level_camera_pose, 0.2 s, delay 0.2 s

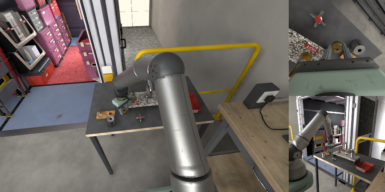R -125 658 548, 0 100 0, -64 0 -77, 34. Base. Head -8 44. Camera 735, 0 70 72, 100 0 0
R469664387500600500436500423034 B500500500 E500500

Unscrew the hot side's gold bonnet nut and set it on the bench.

R469677386500600500402500482000
